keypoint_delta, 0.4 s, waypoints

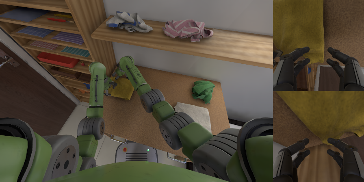R -157 651 584, -38 85 36, -67 1 -74, 49, tips 19 -33 146, 18 33 147, -18 33 147, -18 -33 147. L -209 648 419, 3 100 9, -31 10 -95, 48, tips 18 32 147, 18 -32 147, -18 -33 147, -18 32 147. Base. Head 0 57. Camera 1522, 0 84 54, 100 0 0

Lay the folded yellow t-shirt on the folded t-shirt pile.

R495534506504505496503504485t500501500i500500500m500500500 L504545505497498486495503496t500501500i500501500m500501500r500500500 B500500500
